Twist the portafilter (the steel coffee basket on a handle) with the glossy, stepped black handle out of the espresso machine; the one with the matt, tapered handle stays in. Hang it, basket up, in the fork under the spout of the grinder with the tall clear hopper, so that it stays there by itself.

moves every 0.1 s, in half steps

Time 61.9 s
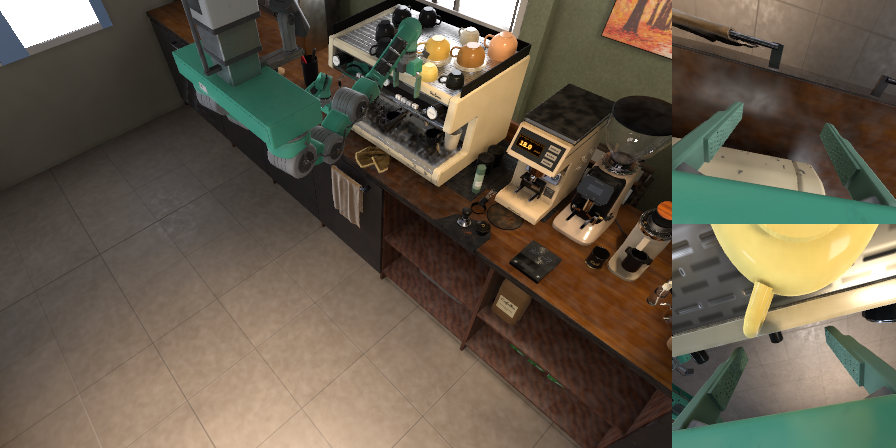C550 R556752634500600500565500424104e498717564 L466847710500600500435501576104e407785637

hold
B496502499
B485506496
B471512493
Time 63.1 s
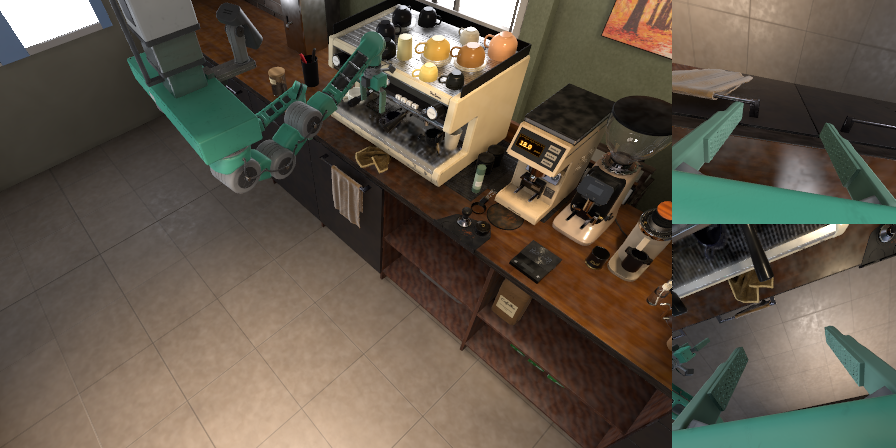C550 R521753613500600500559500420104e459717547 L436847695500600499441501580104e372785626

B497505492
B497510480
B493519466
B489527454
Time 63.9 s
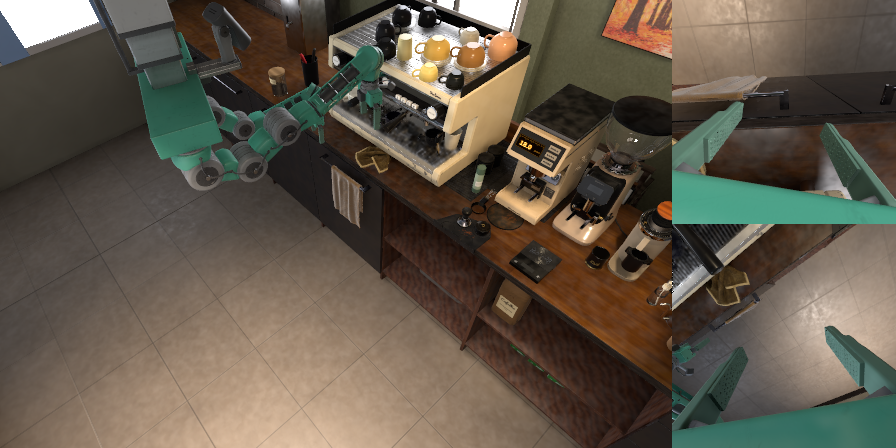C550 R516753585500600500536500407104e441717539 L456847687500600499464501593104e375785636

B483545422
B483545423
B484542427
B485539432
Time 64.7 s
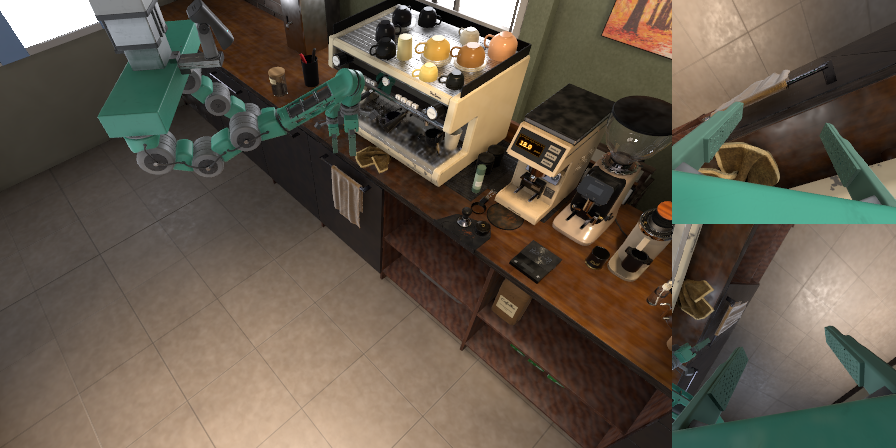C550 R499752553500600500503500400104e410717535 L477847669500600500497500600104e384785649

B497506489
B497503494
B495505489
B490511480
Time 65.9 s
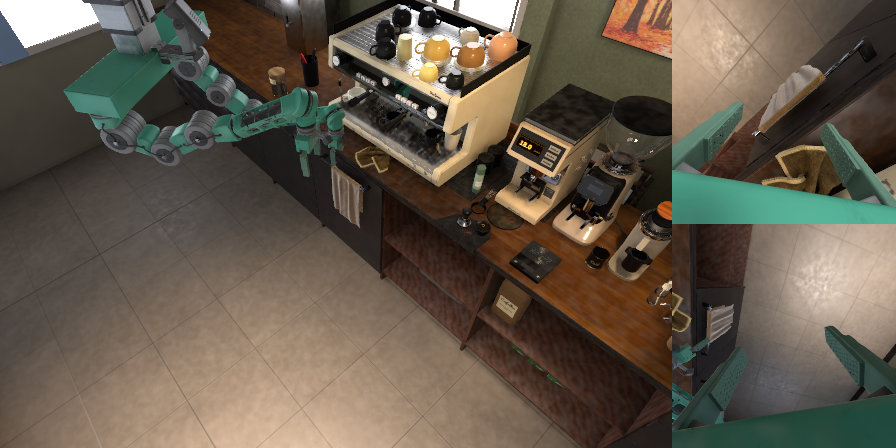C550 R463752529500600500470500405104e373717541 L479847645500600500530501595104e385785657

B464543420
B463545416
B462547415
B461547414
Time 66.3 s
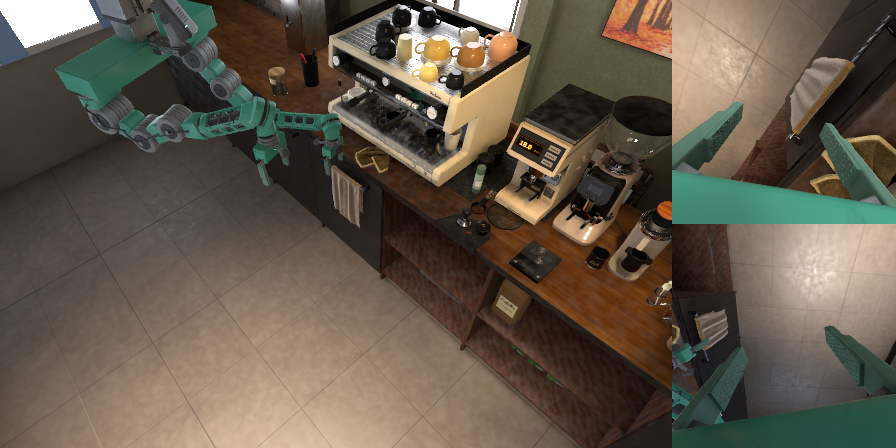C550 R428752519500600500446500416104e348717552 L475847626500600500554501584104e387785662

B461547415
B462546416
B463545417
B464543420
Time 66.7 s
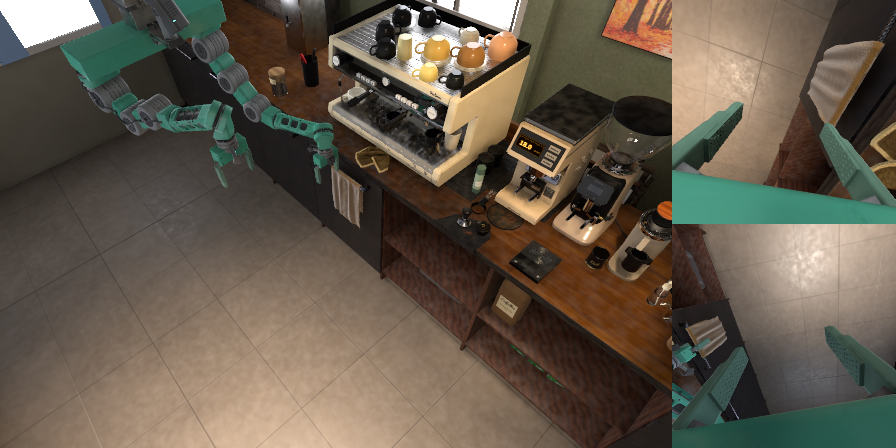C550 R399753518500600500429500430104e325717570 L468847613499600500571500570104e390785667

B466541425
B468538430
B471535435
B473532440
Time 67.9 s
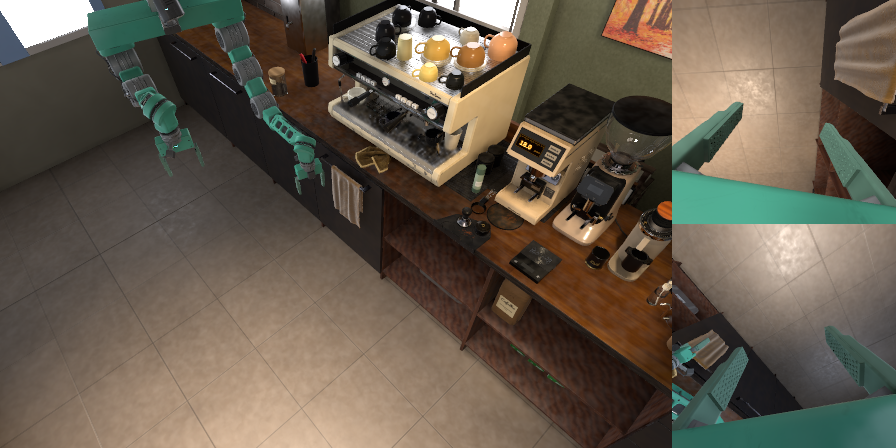C550 R349752531500600500408500461104e300717607 L449847593500600500592500539104e397785672

hold
hold
hold
E508498
E531491
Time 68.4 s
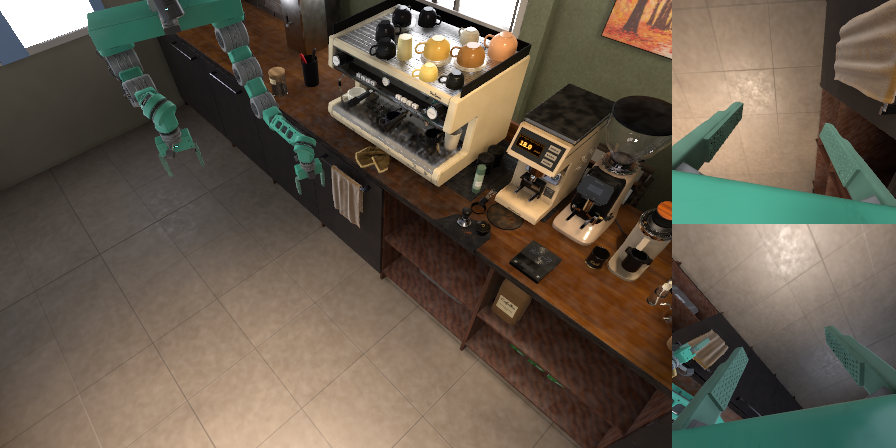C550 R349752530500600500408500461104e300717606 L449847593499600500592501539104e397785672

E564480
E598470
E622462
E633459
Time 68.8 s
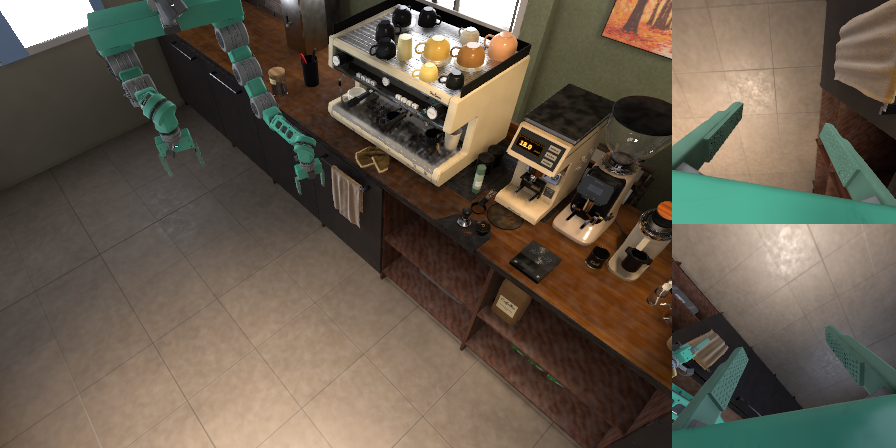C550 R349752530500600500408500461104e300717606 L449847593499600500592501539104e397785672

E627461
E603468
E568479
hold
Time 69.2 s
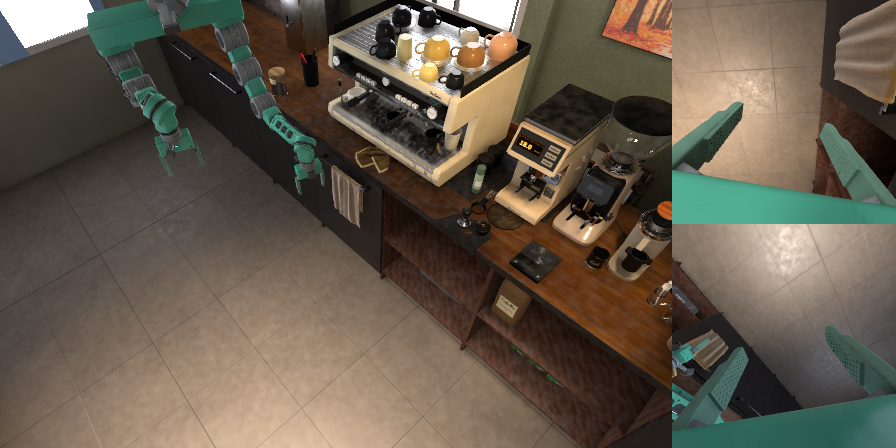C550 R349752530500600500408500461104e300717606 L449847593499600500592501539104e397785672

hold
hold
hold
hold
hold
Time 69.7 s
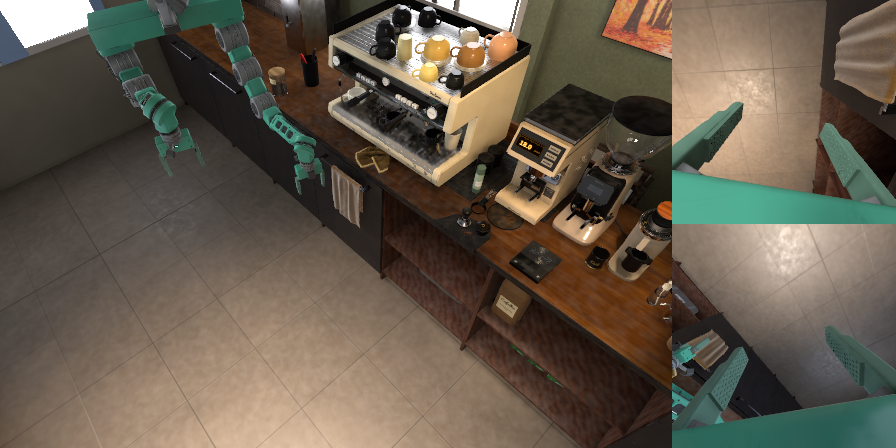C550 R349752530500600500408500461104e300717606 L449847593499600500592501539104e397785672

L523504523508520492463
L549506547519542483500
L568506568529558479500
L574500574535564477500
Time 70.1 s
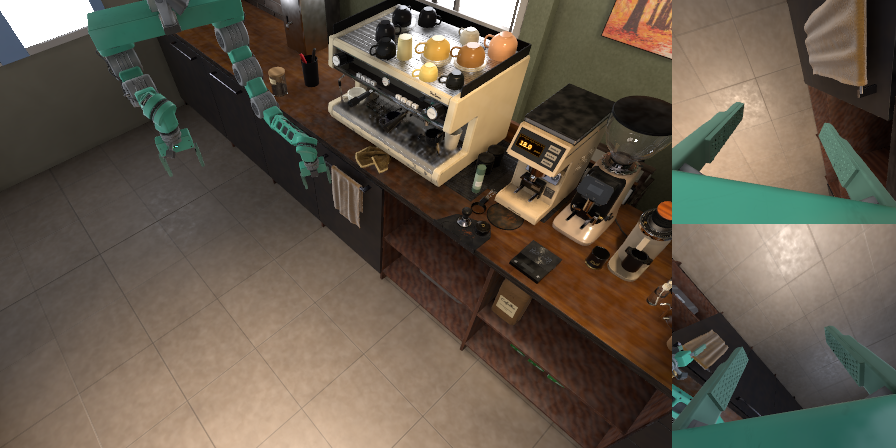C550 R349752530500600500408500461104e300717606 L459848602512599511599487510098e397786673

L578492580543570479500
L579484590551574481500
L581472596560576488500
L581460598568578492500
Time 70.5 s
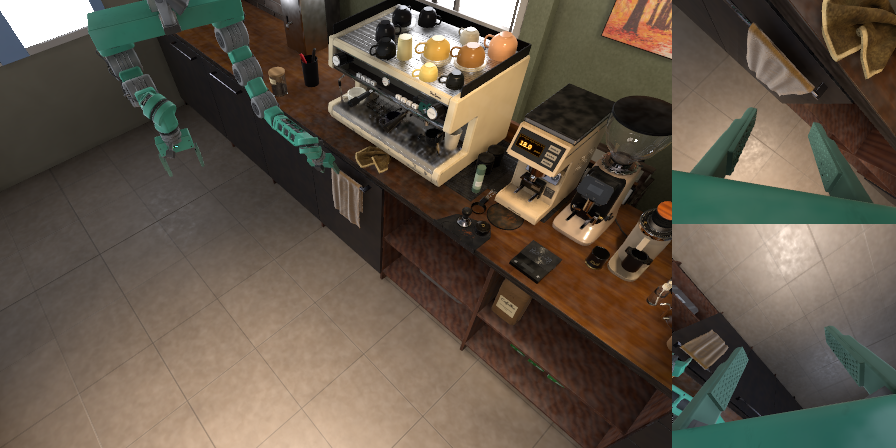C550 R349752530500600500408500461104e300717606 L474845620533589533588483456067e397787675

L577448598576578498500
L571438600582574502500
L565428598588568509500
L559418592592562513500
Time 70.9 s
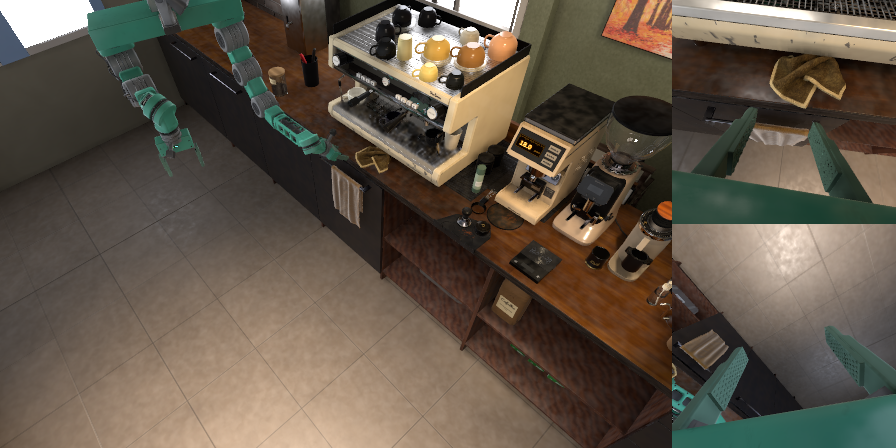C550 R349752530500600500408500461104e300717606 L488832639552566554556522420067e397789679

L550410583593554519500
L542406577595546521500
L534402569597538525500
L526402561595532527500
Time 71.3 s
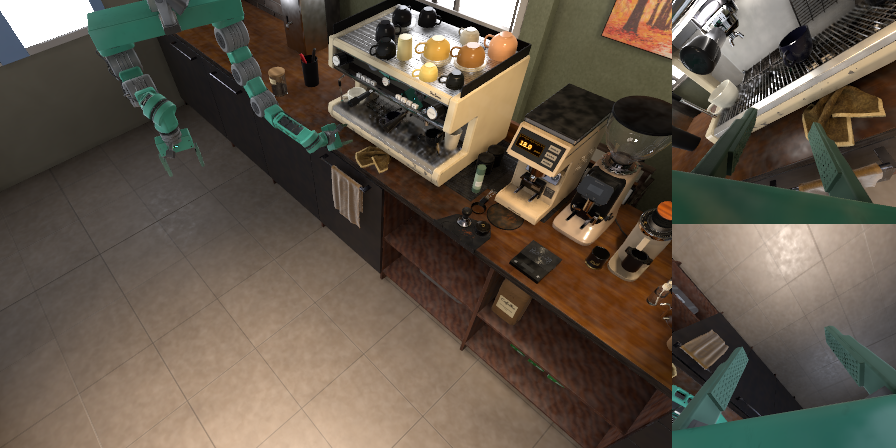C550 R349752530500600500408500461104e300717606 L496814654564535569525575439067e395791683

L519402551589522527500
L511408542585516527500
L507414532577510524500
L503426526567504522500
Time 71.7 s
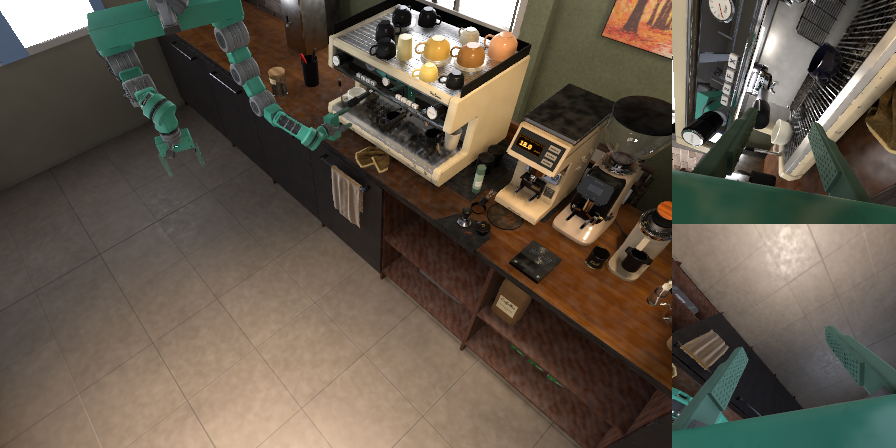C550 R349752530500600500408500461104e300717606 L498797662568507573504599486067e393792686

L502454516544502513500
L500480506
hold
hold
hold
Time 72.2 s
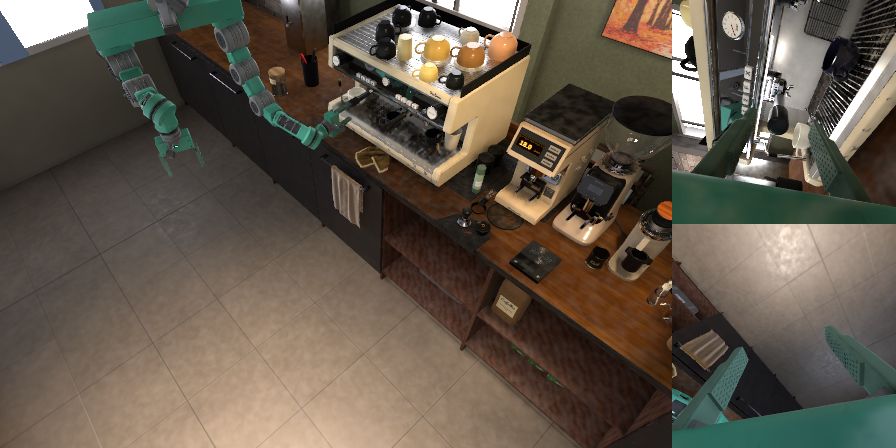C550 R349752530500600500408500461104e300717606 L498793663568500573500600500067e392793688

L505498530502492496487
L512496560504482494500
L522496579504480494500
L528494575502484496500
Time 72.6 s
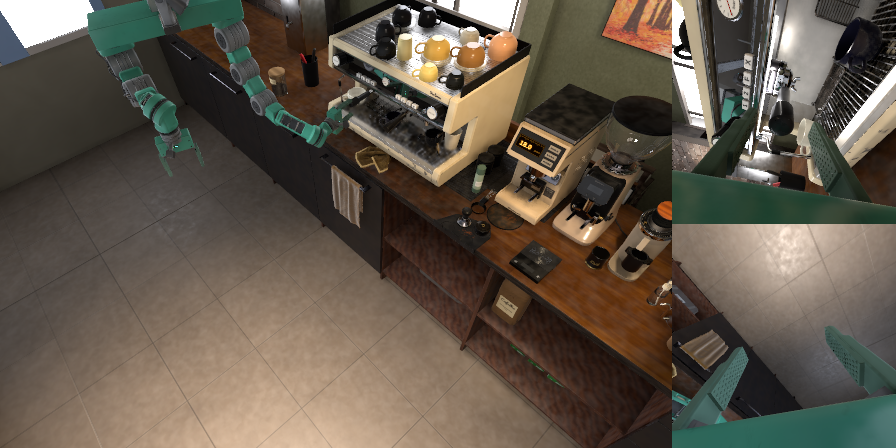C550 R349752530500600500408500461104e300717606 L500792670562497578502600502067e394793689

L532496567
L536496561500496498500
L534498553
L531498545
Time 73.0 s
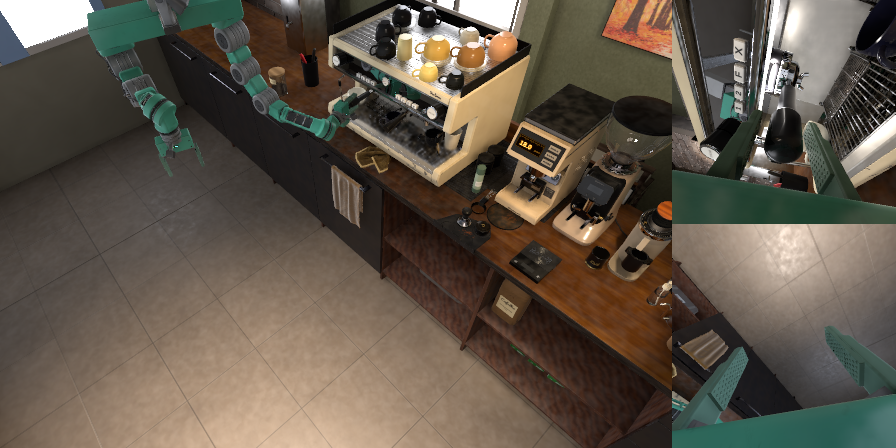C550 R349752530500600500408500461104e300717606 L507791684558496582504600503054e397793692

L519500527
L508500510
hold
L500500500500500500460
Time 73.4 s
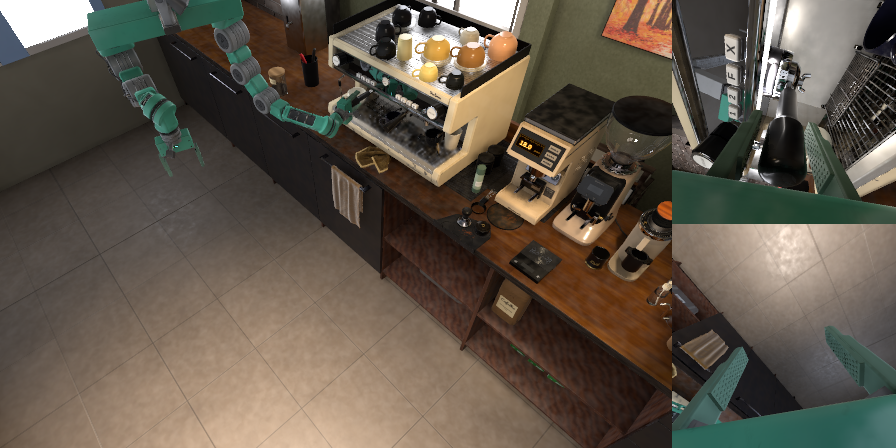C550 R349752530500600500408500461104e300717606 L509791688558496581504600503054e397793693

L500500500500500500460
L500500500500500500460
hold
L500500500500500500460
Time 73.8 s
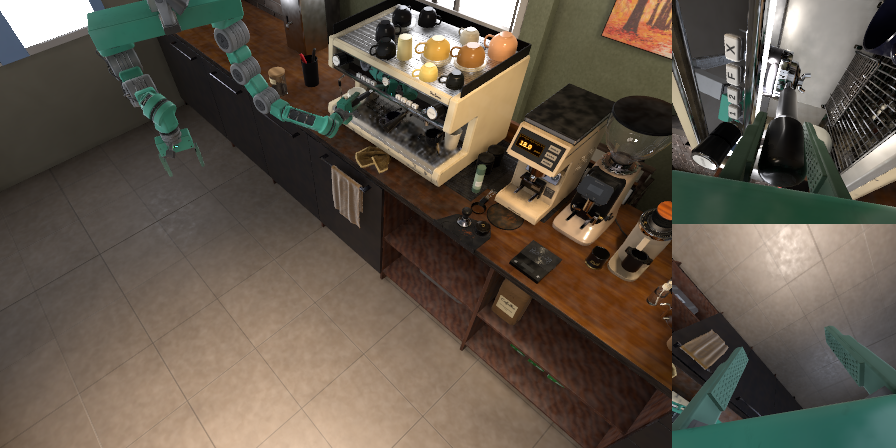C550 R349752530500600500408500461104e300717606 L509791688558496581504600503038e397793693

L500500500500500500460
L500500500500500500490
L500500500500500500490
L500500500500500500490
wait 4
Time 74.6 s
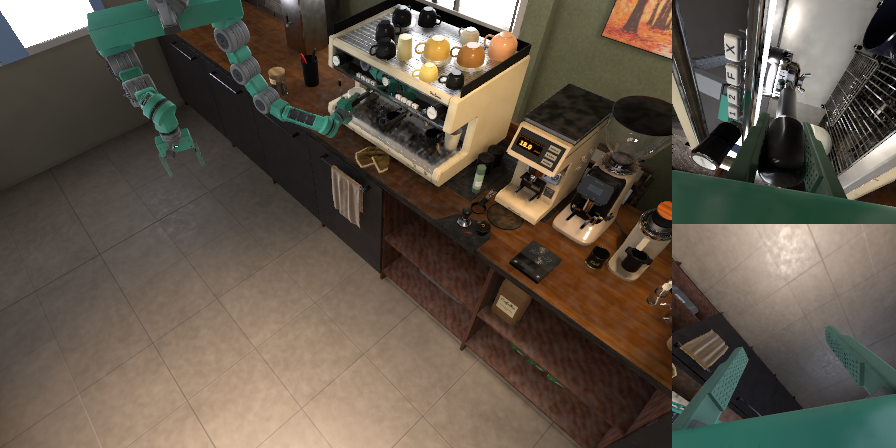C550 R349752530500600500408500461104e300717606 L509791688558496581504600502036e397793693

L496500508500508500500
L490500516500518500500
L485500526500528500500
L485500530502530500500
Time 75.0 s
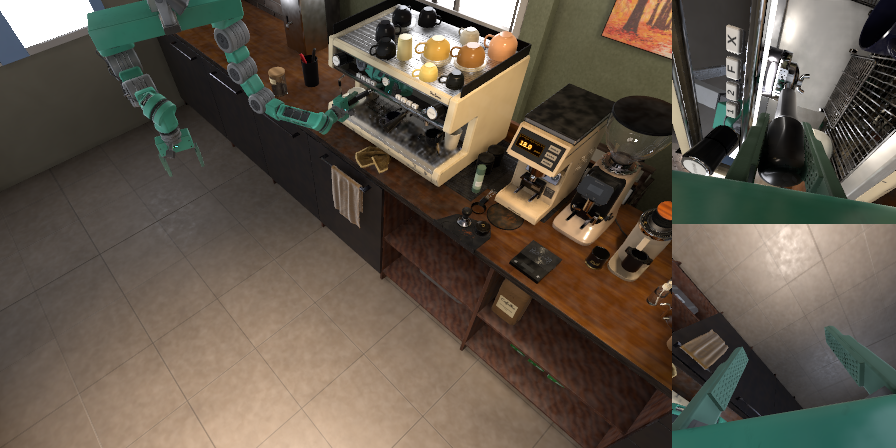C550 R349752530500600500408500461104e300717606 L508791690566496575504600502036e390797699

L487500532502532500500
L487500536502536500500
L489500540500538500500
L491500540500540500500
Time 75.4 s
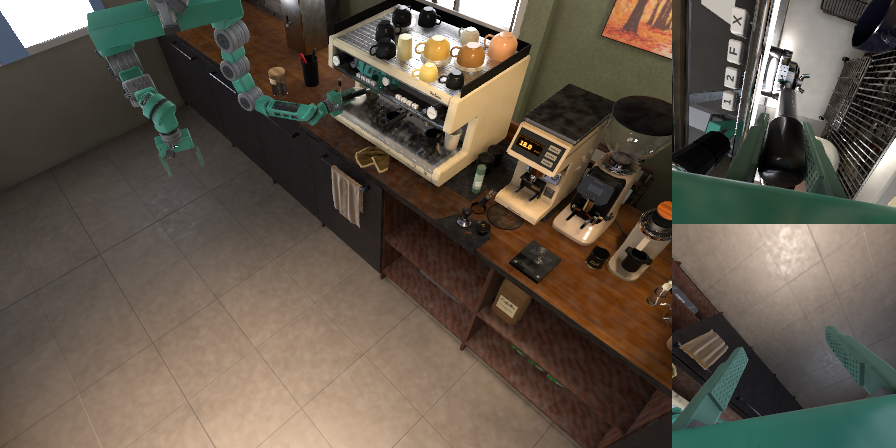C550 R349752530500600500408500461104e300717606 L505791698584496554504600501037e374800711

L495500540500538500500
L497500540500538500500
L499500536500536500500
L501500534500534500500
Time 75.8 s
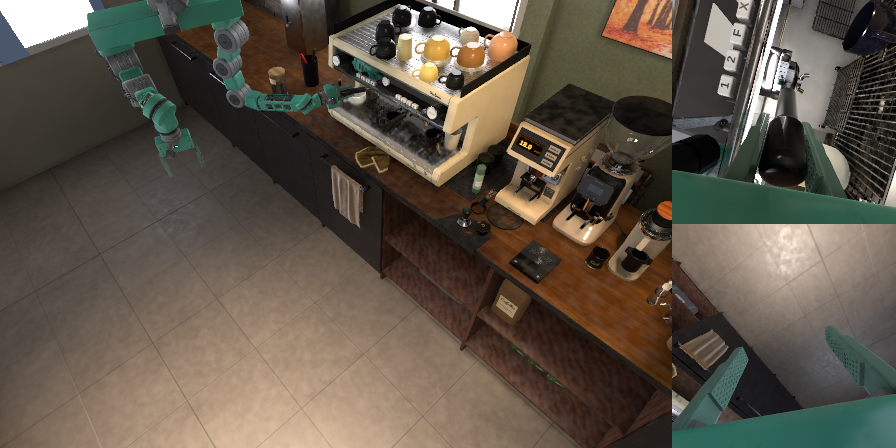C550 R349752530500600500408500461104e300717606 L505791704594496534504600500037e358799719

L501500530500528500500
L503494524500524498500
L504494514500514496500
L502500506
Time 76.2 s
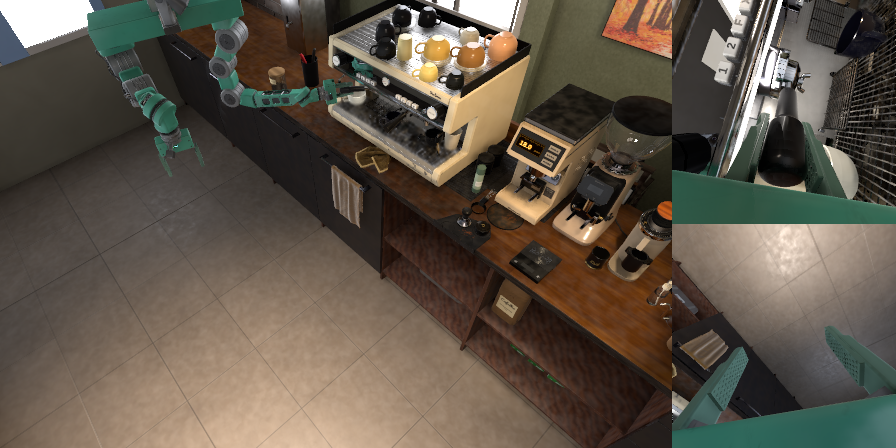C550 R349752530500600500408500461104e300717606 L505792709598497518503600500036e350798719

L502504500
L502500500
hold
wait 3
L502492500
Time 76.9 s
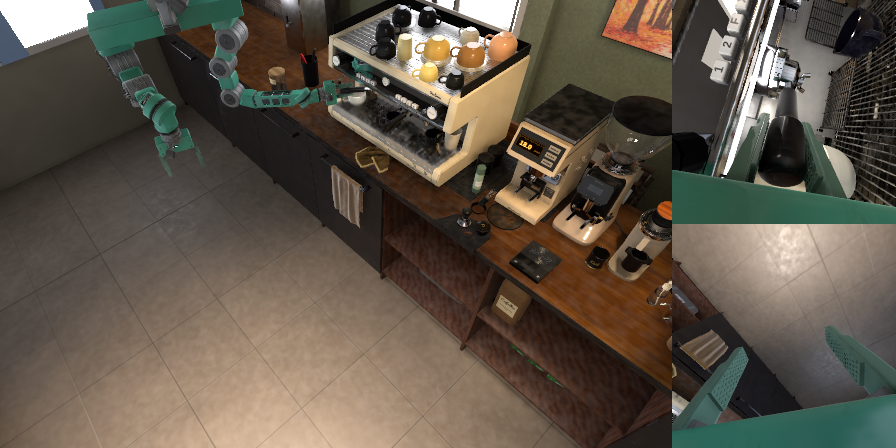C550 R349752530500600500408500461104e300717606 L505793709598497518503600500036e350798719

hold
L502492500
hold
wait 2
L502504502
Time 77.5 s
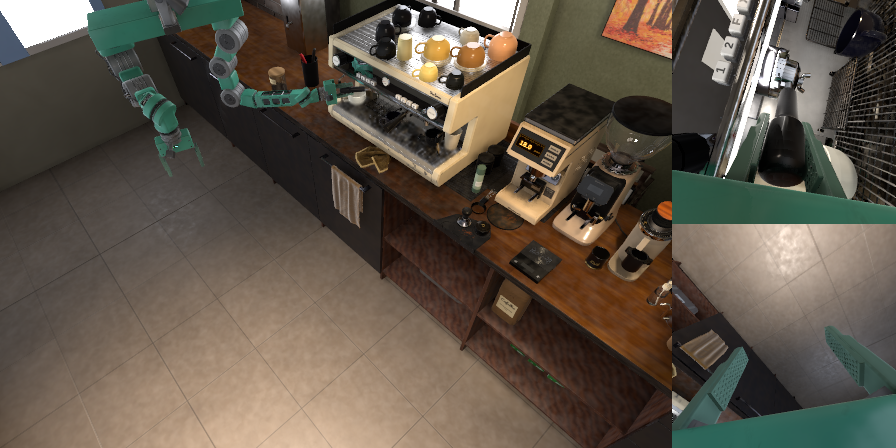C550 R349752530500600500408500461104e300717606 L505792709598497518503600500036e350798719

L502514500
L502522500
L500518498
L494512494500498498500
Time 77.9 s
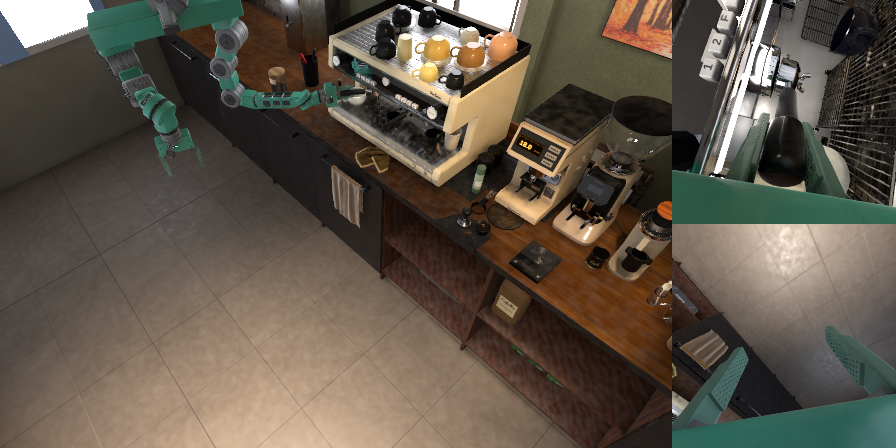C550 R349752530500600500408500461104e300717606 L505796709598497518503600500036e350798719

L486504484500494498500
L477500467500488498500
L467496453500484498500
L458494439498480498500
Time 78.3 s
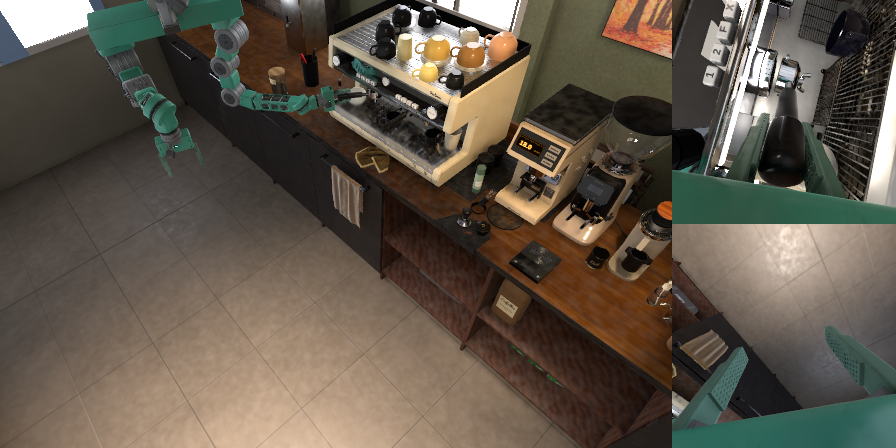C550 R349752530500600500408500461104e300717606 L500798703597497525503600500036e351798721

L448494428498476498500
L444494420500472498500
L442494418500472498500
L440494418500474498500
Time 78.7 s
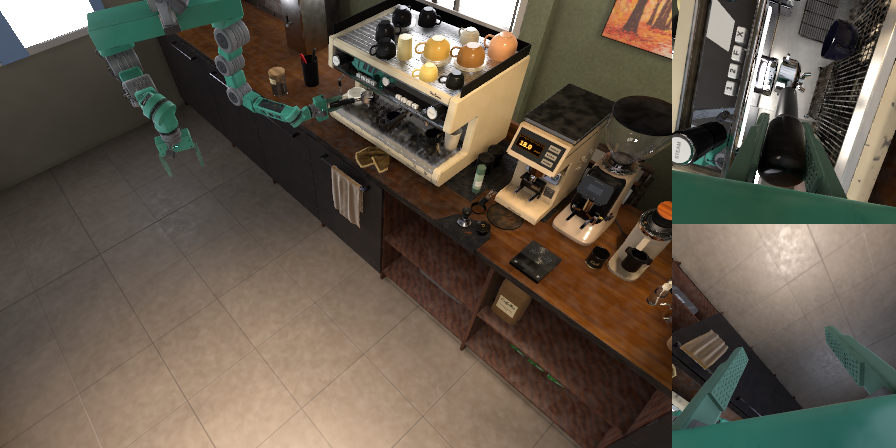C550 R349752530500600500408500461104e300717606 L491797691591498541502600500036e359800722

L436496416500476498500
L434496416502476498500
L435496414502476496500
L435492414500476496500
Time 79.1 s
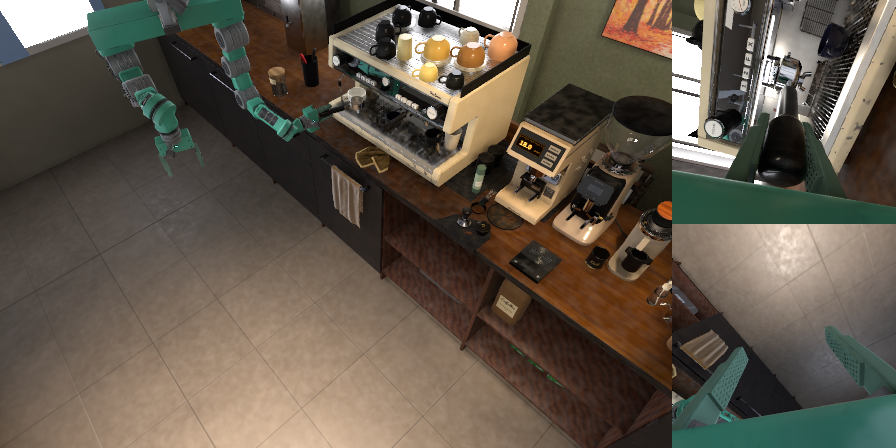C550 R349752530500600500408500461104e300717606 L478797675583498556502600501036e370801714

L435490414500478498500e540500425
L436484418500480498500
L440484424502482498500
L450482437502484498500
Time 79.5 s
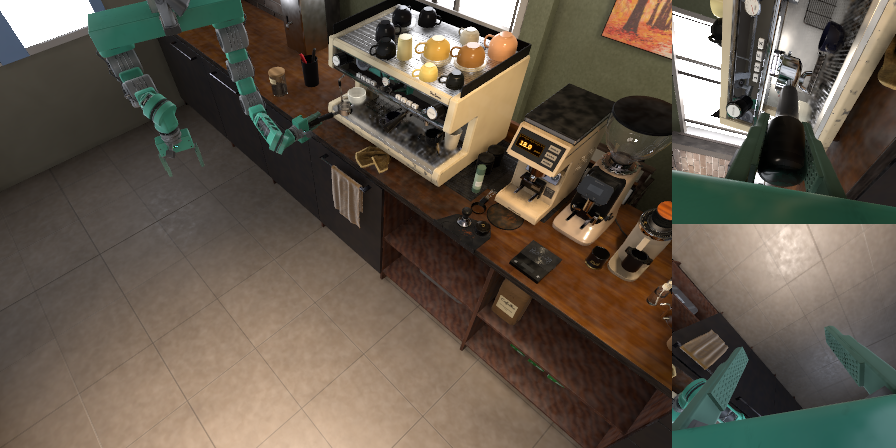C550 R349752530500600500408500461104e301717606 L463795657573498569502600500036e376800699

L463488451502488498500
L483492473
L494496492502498498500
hold
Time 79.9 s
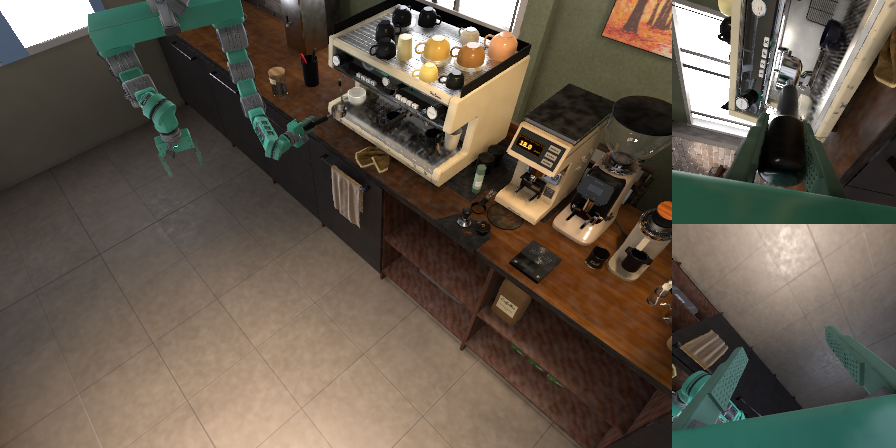C550 R349752530500600500408500461104e301717606 L458794650569498572502600501036e378798692

hold
L502496500
B501500500
B504501500
B508503500
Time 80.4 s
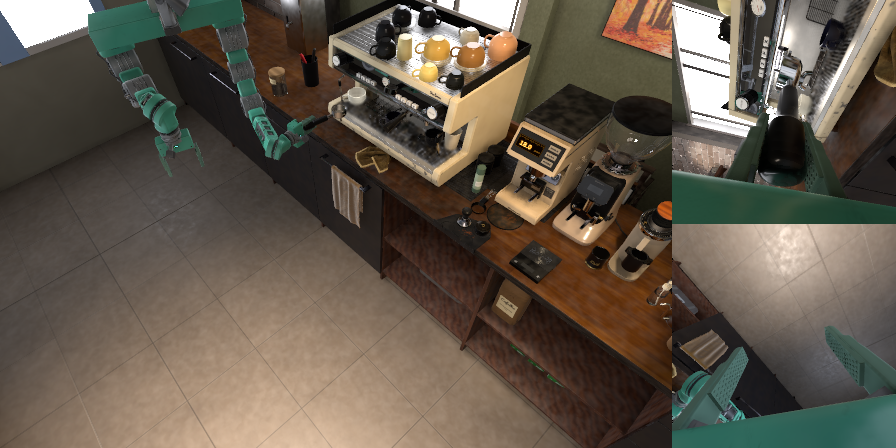C550 R350753530500600500408500461104e301717606 L459794650569498572502600501036e379798692

L502496498 B513504500
B517506501
B522507501
B526509500
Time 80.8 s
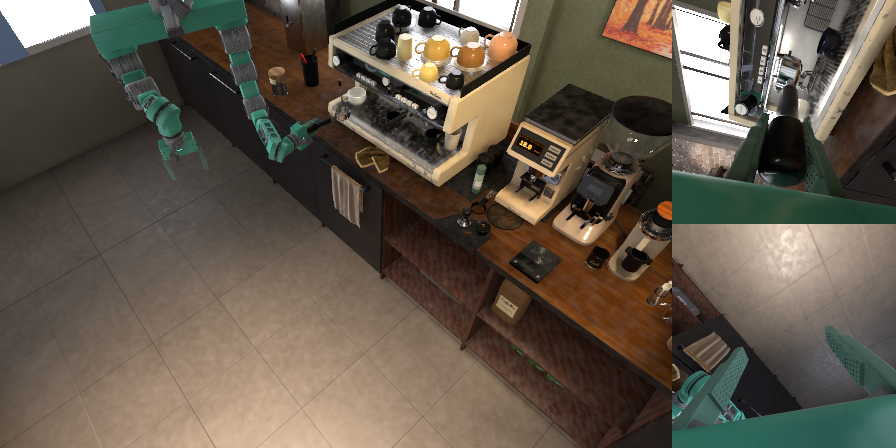C550 R355753525500600500408500461104e306718601 L463794645569498573502600501036e383798686

B530510500
B534511501
B538513501
B542514501
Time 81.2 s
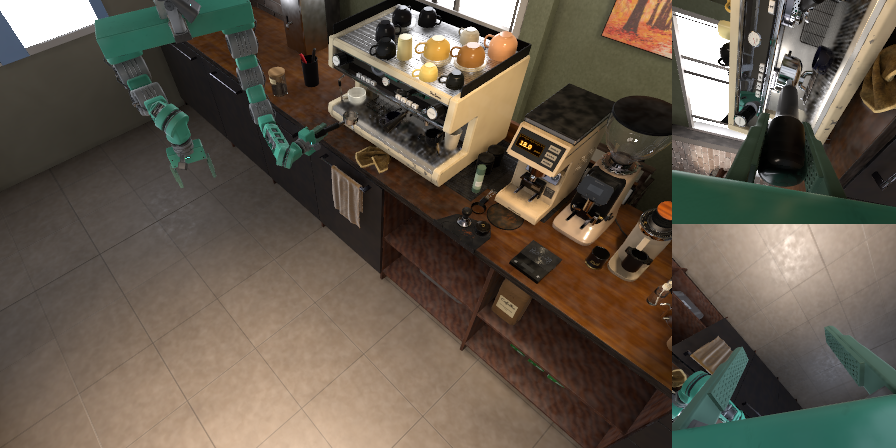C550 R364753514500600500408500461104e315718590 L473794634569498573502600501036e393798675

B546515501
B549516501
B552518501
B555519501
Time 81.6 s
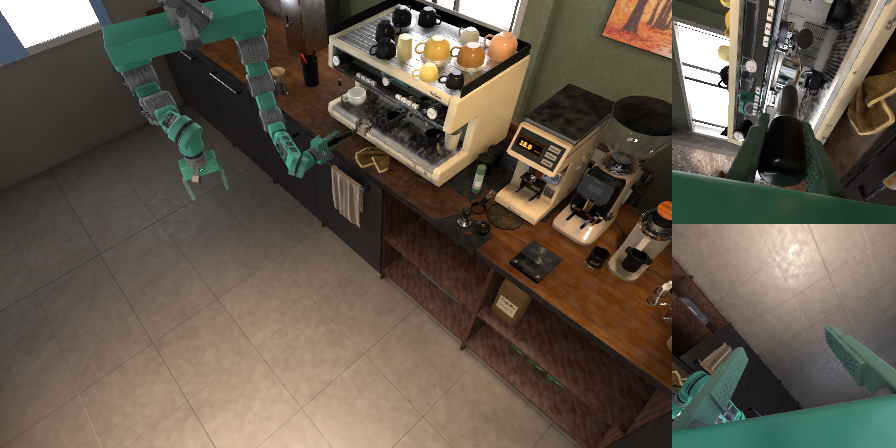C550 R379752498500600500408500461104e330717574 L487794619569498573502600501036e407798660

B558519501
B561520501
B563521501
B565522501
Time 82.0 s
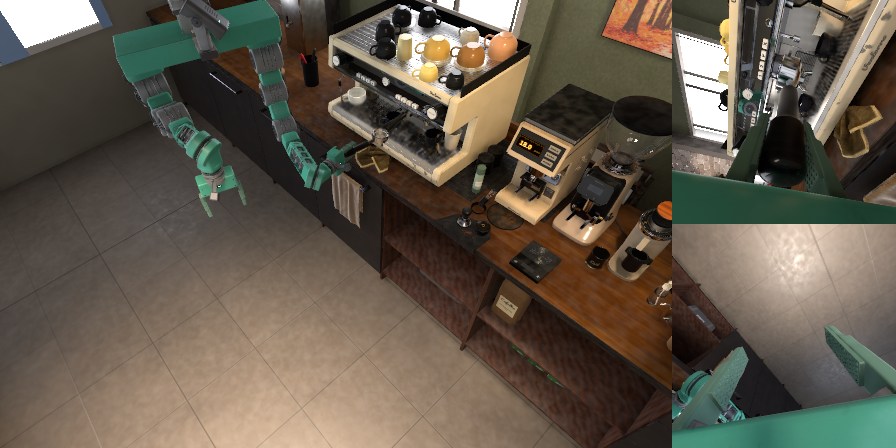C550 R397753478500600500408500460104e348717553 L505794599568498573502600501036e425798640

B567522501
B569523501
B571524501
B572524502
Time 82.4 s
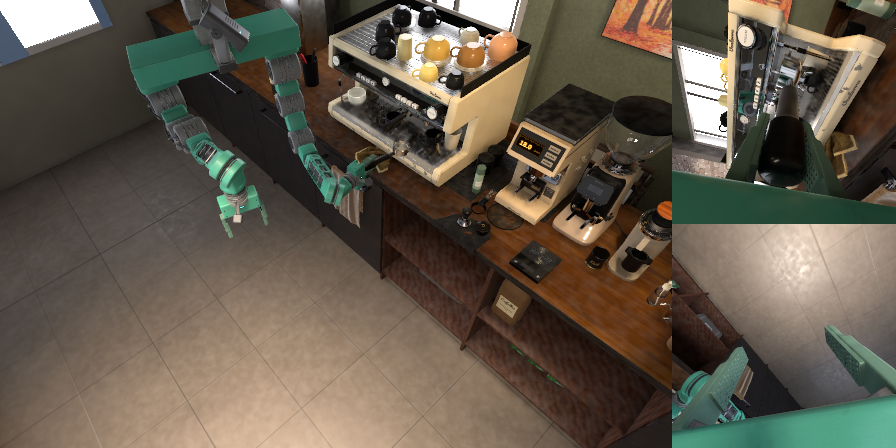C550 R418753455500600500408500460104e368718531 L526794577568498573502600501036e445798617

B573524502
B573525501
B574525501
B574525501
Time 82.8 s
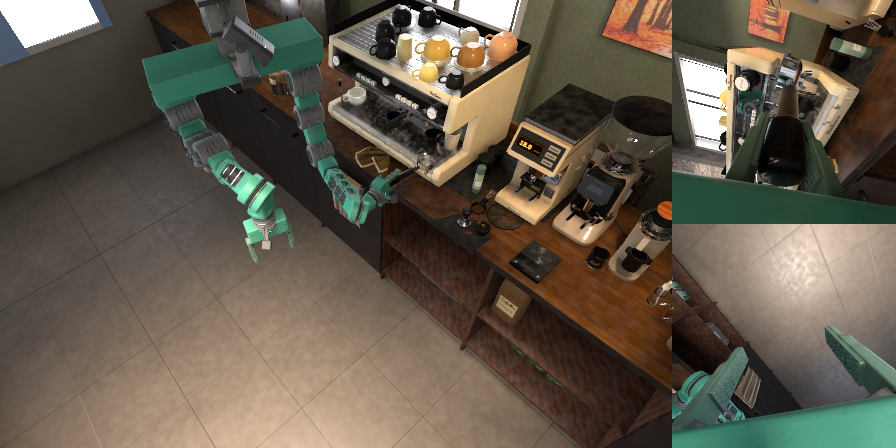C550 R438752434500600500408500460104e391717507 L545794556568498573502600501036e467797594

B575525502
B574524501
B573524501
B572524501
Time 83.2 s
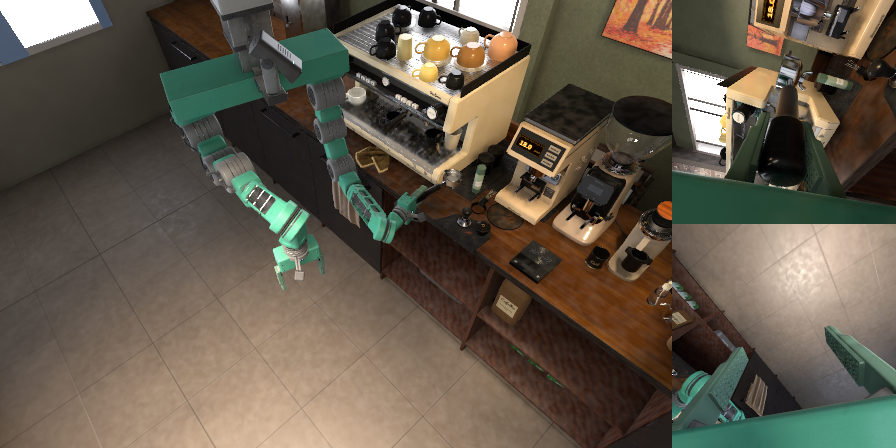C550 R463753407500600500409500459104e413718482 L570794529567498574502600501036e489798569

B570524502
B571524502
B569523501
B566522501
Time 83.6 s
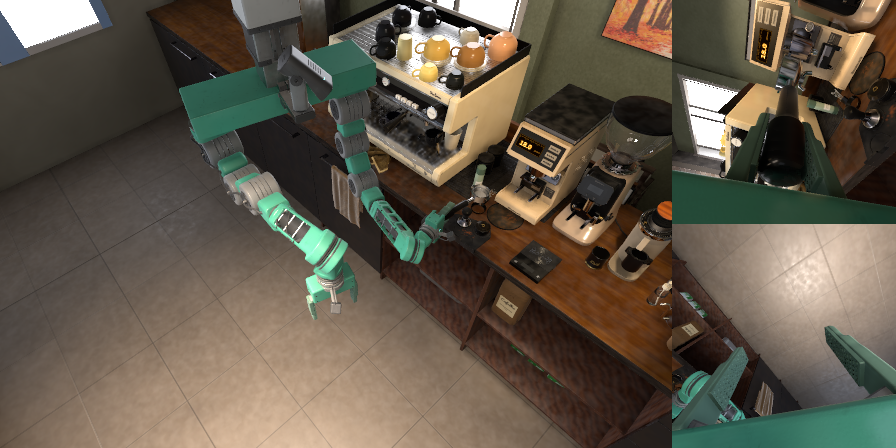C550 R485752384500600500409500459104e434717459 L591794507567498574502600501036e510798547

B564521501
B561521501
B559520501
B556519501
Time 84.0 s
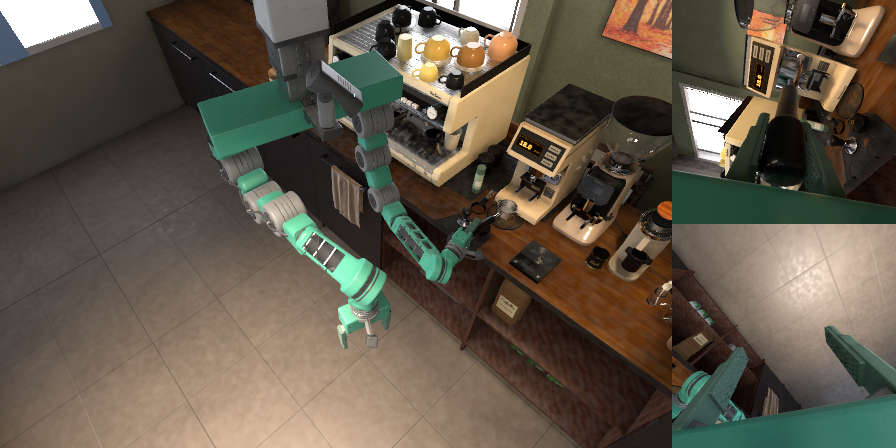C550 R504752364500600500409500459104e453717439 L610794487567498574502600501036e529798527

B553517501
B550516501
B546516501
B543515501
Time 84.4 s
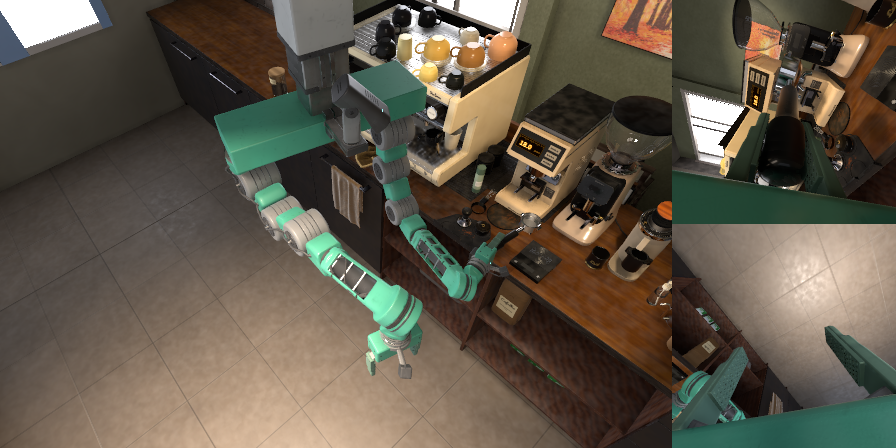C550 R518752350500600500409500458104e469717422 L624794473567498574502600501036e544798510

B539513501
B535511501
B532510500
B528509500
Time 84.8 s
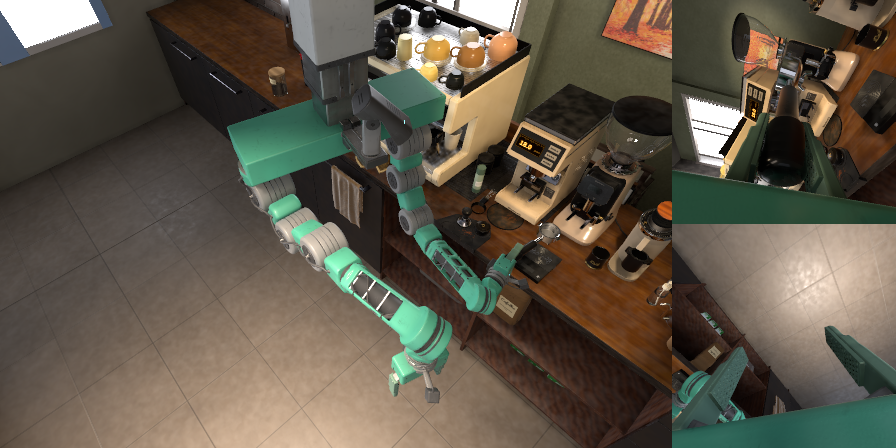C550 R531752336500600500409500458104e480717411 L636794460567498575502600501036e555797499

B523508500
B517506501
hold
hold
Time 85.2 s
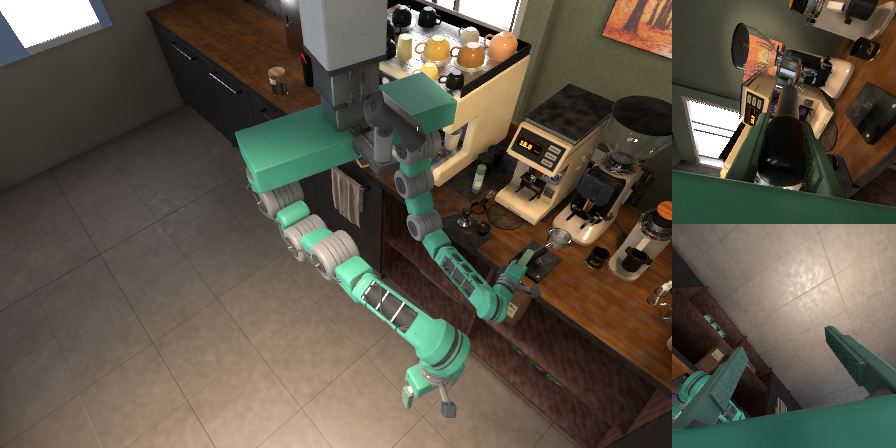C550 R537752330500600500409500458104e486717405 L642794454566498575502600501036e560798493

hold
hold
hold
hold
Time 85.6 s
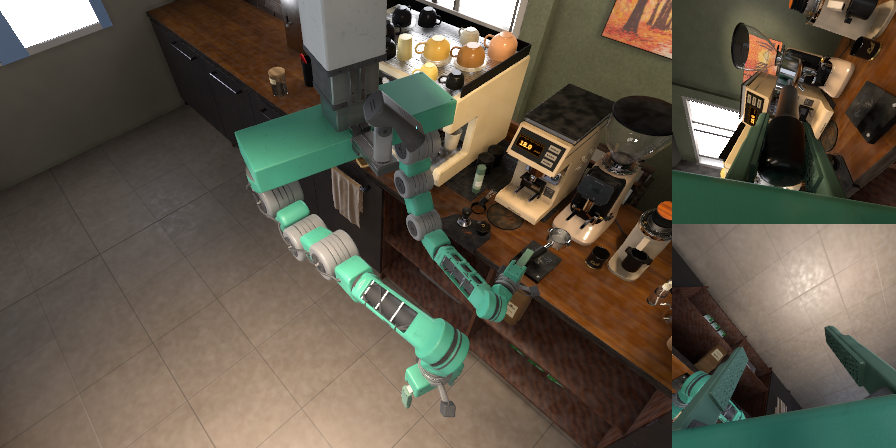C550 R537752331500600500409500458104e485717405 L642794455566498575502600501036e560798493

hold
L517516517500498500500
L536534534498496500500
L553552553498494500500
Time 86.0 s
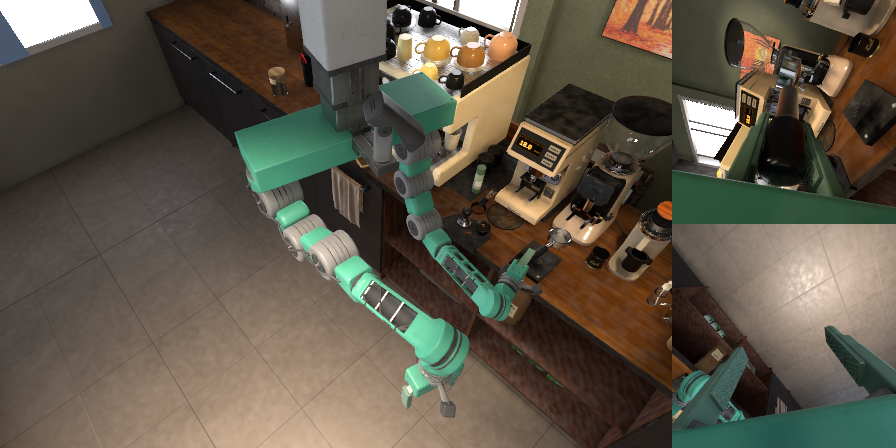C550 R537752331500600500409500458104e485717405 L646799459565500576501600500036e561798494

L560556560498494500500
L564562564498492500500
L566564566498492500500
L566564566498492500500
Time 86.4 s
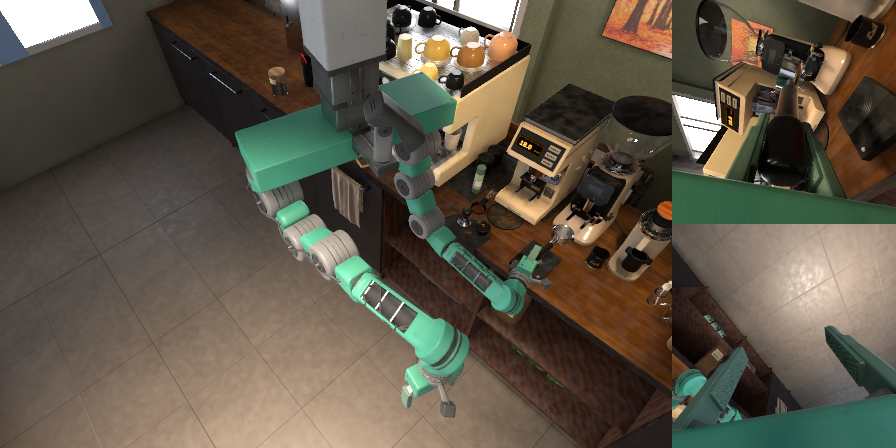C550 R537752331500600500409500458104e485718405 L658811472561502579500600498036e563799497

L566562564498494500500
L566564566496492498500
L566560564496492498500
L566552562
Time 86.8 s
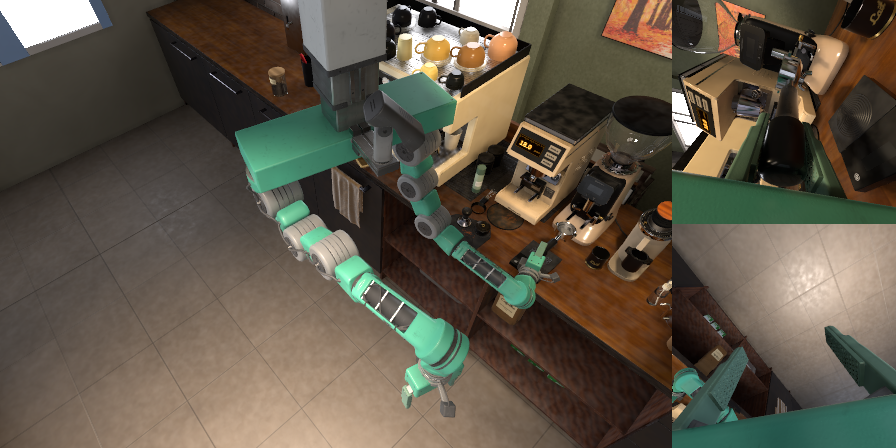C550 R537752331500600500409500458104e485718405 L669823483557504582499600495036e569798496

L563538556500496500500
L559524554
L557512548500498498500
L553504543
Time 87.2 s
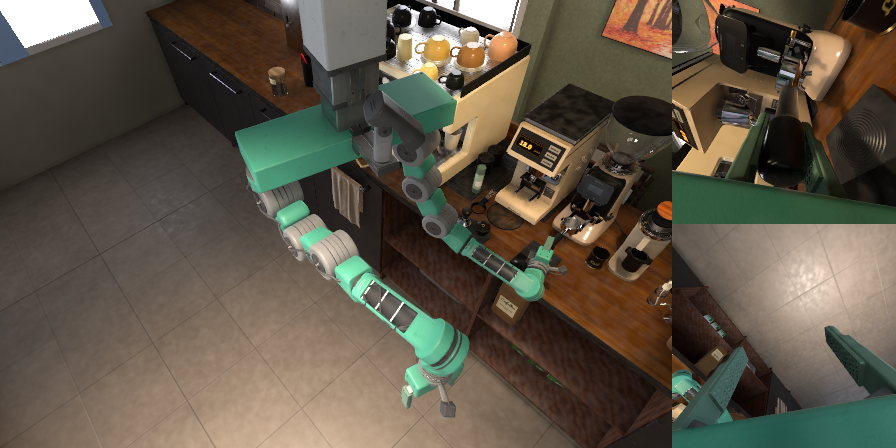C550 R537752331500600500409500458104e485718405 L681829494555505583499600495036e575797496

L546500537
L529496522
L511496509
hold
